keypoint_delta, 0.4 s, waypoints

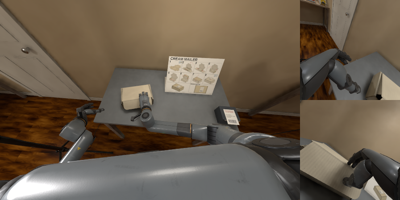R -57 640 397, -7 83 55, -11 -56 82, 44, tips 17 18 123, 26 77 125, 6 78 125, -15 77 121. L -345 572 298, 45 61 66, 89 -21 -41, 83, tips 17 3 124, 28 -96 125, 6 -97 125, -17 -96 121. Base. Head -6 58. Camera 1523, 0 85 53, 100 0 0

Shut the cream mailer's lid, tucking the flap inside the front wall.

R499500507506517440501530477t500492500i501507500m500508499r499507500 L500500500496501502504499498t500501500i500500500m500500500r500500500
